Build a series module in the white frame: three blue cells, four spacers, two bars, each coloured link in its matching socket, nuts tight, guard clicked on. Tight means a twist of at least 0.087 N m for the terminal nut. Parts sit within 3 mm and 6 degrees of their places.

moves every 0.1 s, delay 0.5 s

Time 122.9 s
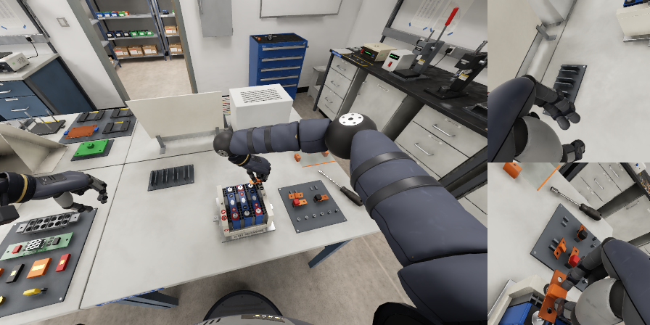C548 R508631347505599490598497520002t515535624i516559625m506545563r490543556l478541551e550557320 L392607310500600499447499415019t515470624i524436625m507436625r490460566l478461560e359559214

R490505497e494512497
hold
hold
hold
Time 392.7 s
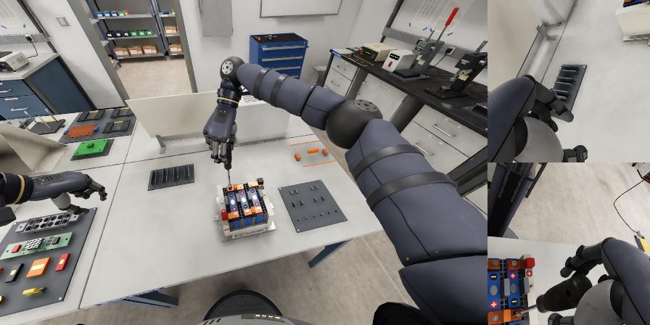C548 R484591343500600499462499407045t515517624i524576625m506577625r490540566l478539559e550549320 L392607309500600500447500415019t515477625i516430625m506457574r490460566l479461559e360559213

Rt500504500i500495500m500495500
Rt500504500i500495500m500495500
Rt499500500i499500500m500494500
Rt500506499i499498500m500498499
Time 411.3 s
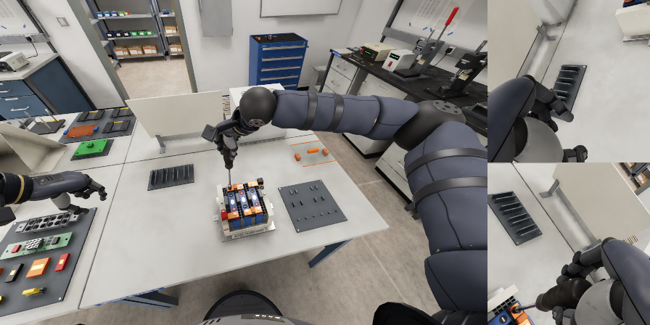C548 R485591343500600500446500584022t513527624i524562625m507565626r489542556l478542551e580547315 L392607309500600500447500415019t515477625i516430625m506457574r490460566l479461559e360559213

R501500499500527499500e474476497
R501500500500520500500t513523492i497490496e481483497
R502500500500517500500e483486497
R502500501500517500500e484485496
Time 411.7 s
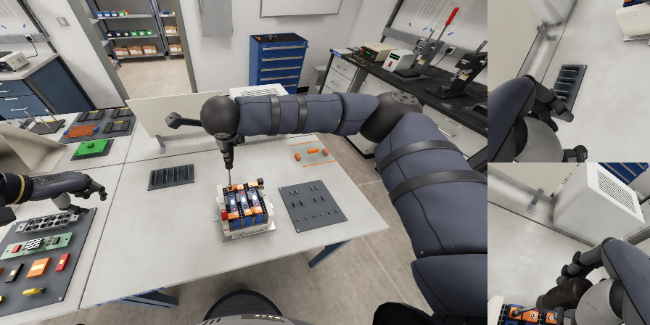C548 R484592343499600500517500599022t511527624i524562625m508566626r490543556l478542551e564545319 L392607309500600500447500415019t515477625i516430625m506457574r490460566l479461559e360559213

R501500500500517500500t515524493m498485494e483487496
R500500499500512500500
hold
R501500500
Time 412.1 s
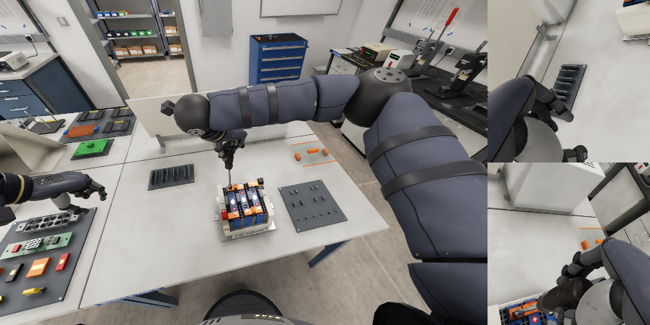C548 R485591343500600501554499584022t511527624i524562625m507566626r490543556l478542551e552535318 L392607309500600500447500415019t515477625i516430625m506457574r490460566l479461559e360559213

hold
hold
hold
R500500500500486499500
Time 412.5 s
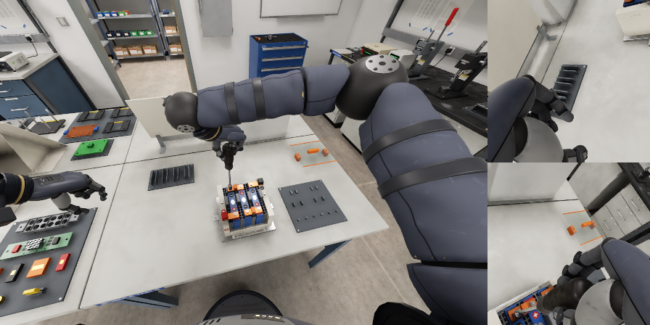C548 R485592343500600501569499573022t513526624i523562625m506566626r490543556l478542551e547530317 L392607309500600500447500415019t515477625i516430625m506457574r490460566l479461559e360559213

R500500500501472499500e520493499
R501499499501475500500
R502498499501484500500t506524492m500488495
R500497500501489500500
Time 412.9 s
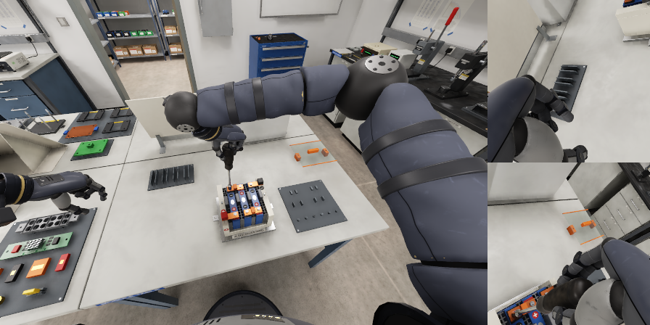C548 R485592343500600501568500573022t514526624i523562625m506565626r490543556l478542551e546530317 L392607309500600500447500415019t515477625i516430625m506457574r490460566l479461559e360559213

R499495500500492500500t501523492i499487496m500490495
R499494500500493500500t499523492
R500494499
R501497499500508500500t497522493
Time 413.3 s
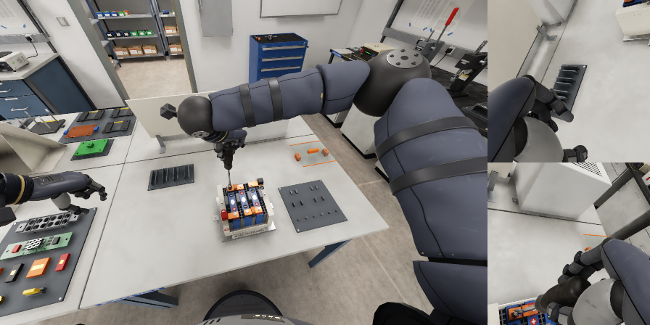C548 R484591343500600501541499591022t522527625i523564625m505563625r490543556l478542551e552528317 L392607309500600500447500415019t515477625i516430625m506457574r490460566l479461559e360559213

R501498500500518500500e484499500
R499497500t496522493
R498494501500501500500
R498488503497492499500
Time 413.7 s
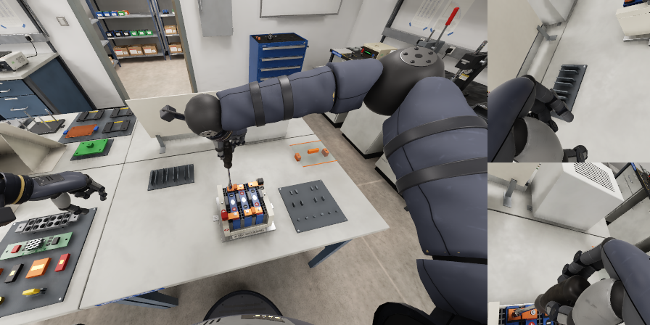C548 R485590343500600502530498595021t523527624i524564625m505562625r490543556l478542551e557528316 L392607309500600500447500415019t515477625i516430625m506457574r490460566l479461559e360559213

R498485504493484498500t497523492i498488496
R497491500488475497500
R496500495484468498500e516505501
R495507492480464500500e518512502
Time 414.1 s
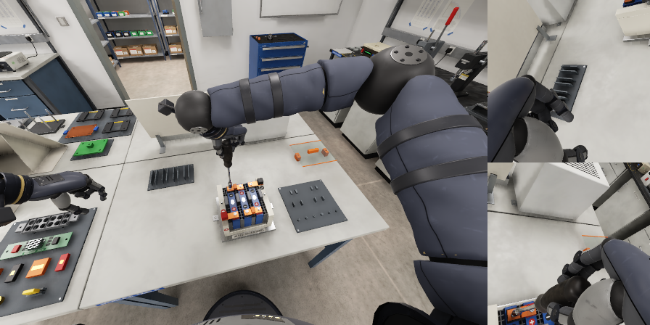C548 R484589343500600502544498590022t521527624i524564625m505563625r490543556l478542551e553527316 L392607309500600500447500415019t515477625i516430625m506457574r490460566l479461559e360559213

R495510490480464502500
R497512490483471503500t499523493
R500511491488480503500
R500507494494489502500
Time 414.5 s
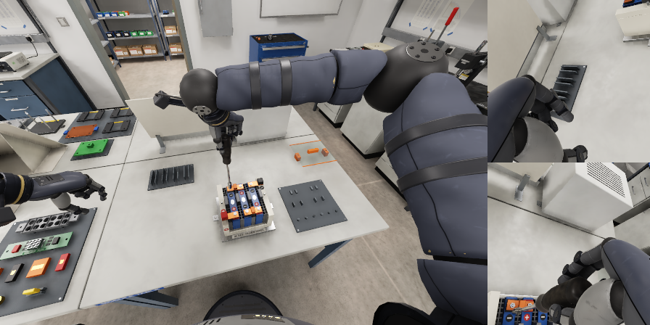C548 R483584343505599488516511598022t518527624i523564625m505564625r490543556l478542551e556526316 L392607309500600500447500415019t515477625i516430625m506457574r490460566l479461559e360559213

hold
Rt499523492i499489497
hold
R501501500499501499500
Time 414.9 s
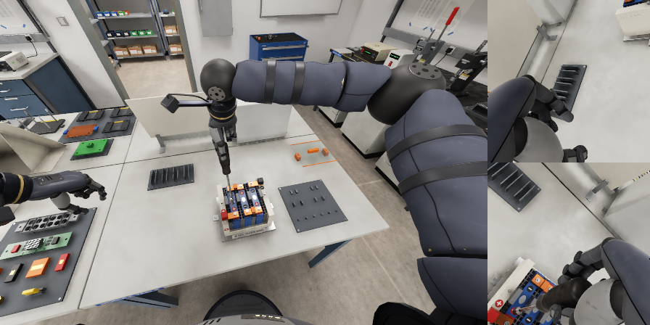C548 R481589338514593466470536588022t517527624i523563625m505564625r490543556l478542551e562533317 L392607309500600500447500415019t515477625i516430625m506457574r490460566l479461559e360559213

R501504499498505497500
R500507498497507495500
R500507497497505496500
R500506497
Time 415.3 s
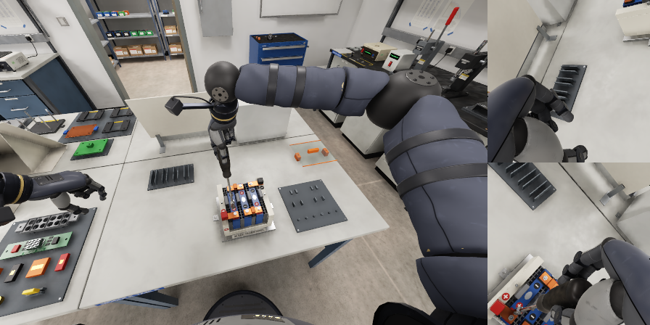C548 R481590337514592464464538585022t516526624i523563625m505564625r490543556l478542551e563536318 L392607309500600500447500415019t515477625i516430625m506457574r490460566l479461559e360559213

R501504498
R502502499
R501501499498500499500
R500501500496500498500
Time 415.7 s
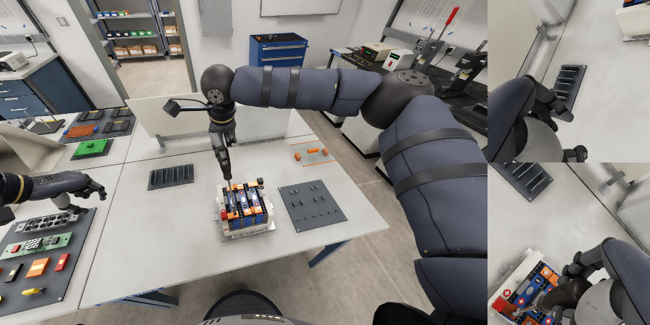C548 R482592336516590460472543586022t515526624i523563625m505565625r490543556l478542551e561536318 L392607309500600500447500415019t515477625i516430625m506457574r490460566l479461559e360559213

R500502500495500498500
R500501498495500498500
R503498491501500500500
R507496483508500503500
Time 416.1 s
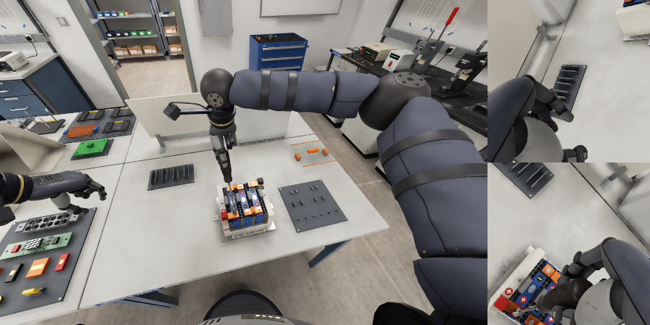C548 R482593336517590459473544586022t515526624i523563625m505564625r490543556l478542551e560537318 L392607309500600500447500415019t515477625i516430625m506457574r490460566l479461559e360559213

R511493474514500506500e526486494
R514493467519500507500
R514495465520500507500
R512498467519499507500
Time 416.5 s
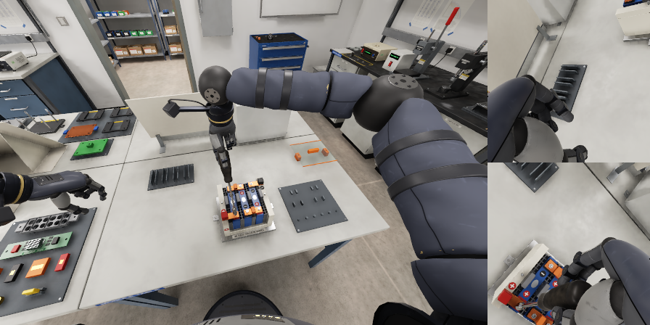C548 R482593335519587454474549583022t515526624i523562625m505564625r490543556l478542551e559538318 L392607309500600500447500415019t515477625i516430625m506457574r490460566l479461559e360559213

R509502476515499506500
R506504485510500504500
R503505493
R501506498501500500500
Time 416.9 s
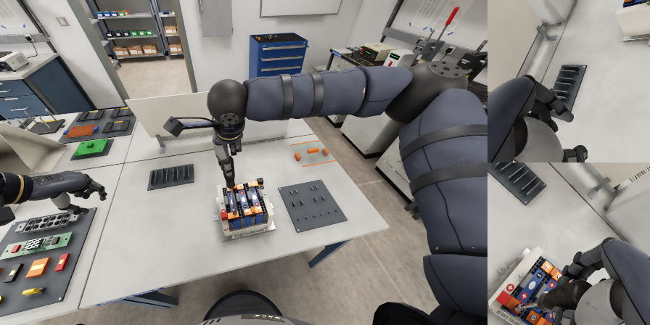C548 R486590325510597477471525592022t514525624i523562625m505564624r490543556l478542551e568532316 L392607309500600500447500415019t515477625i516430625m506457574r490460566l479461559e360559213

hold
hold
hold
R501501500
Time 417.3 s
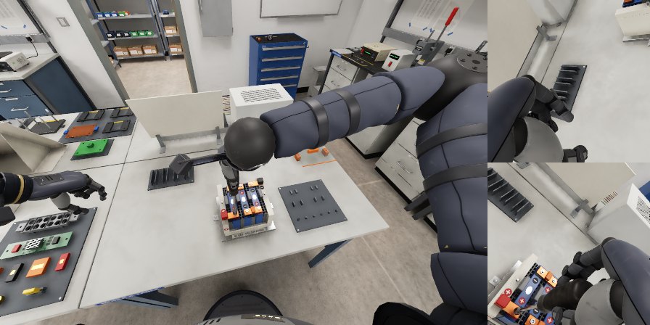C548 R489589317503600498469503595022t514526624i523562625m505564624r490543556l478542551e573529314 L392607309500600500447500415019t515477625i516430625m506457574r490460566l479461559e360559213

R500496501499499499500
R493491507496494496500
R485486513493488493500
R480490515491484492500
R477498516490482491500
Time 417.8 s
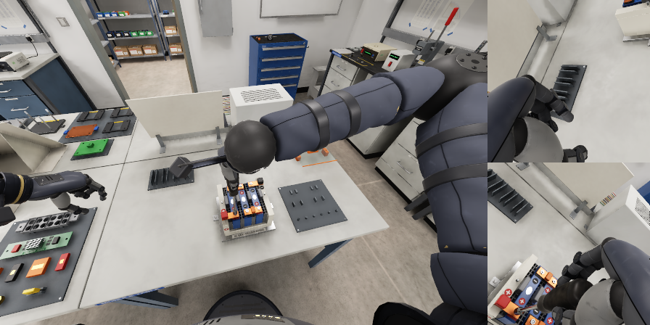C548 R489589317503600498469503595022t514526624i523562625m505564624r490543556l478542551e573529314 L392607309500600500447500415019t515477625i516430625m506457574r490460566l479461559e360559213

R476505518488482491500
R477509519487482492500
R479512517487483493500
R483513514489486494500e472512504
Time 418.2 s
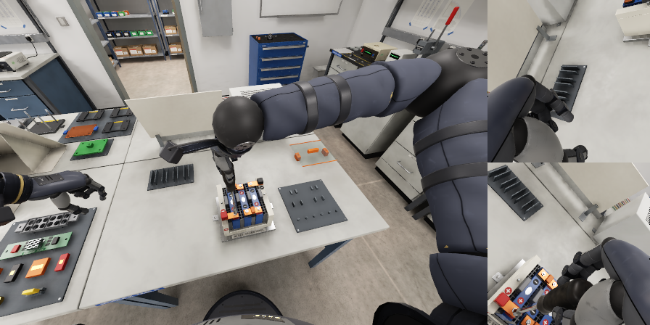C548 R485585320511599491458513590022t514526624i523562625m505564625r490543556l478542551e571528314 L392606309500600500447500415019t515477625i516430625m506457574r490460566l479461559e360559213

R491508507494492497500
R498502501
hold
hold
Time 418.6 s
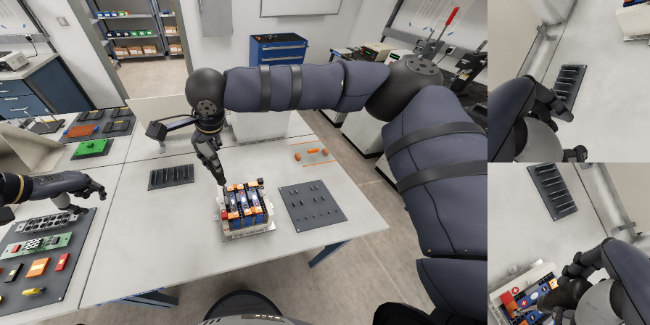C548 R475588327528593478439535571022t514526624i523562625m505564625r490543556l478542551e560531317 L392607309500600500447500415019t515477625i516430625m506457574r490460566l479461559e360559213

hold
R499500501
R498500499500497500500
R497499494500493500500
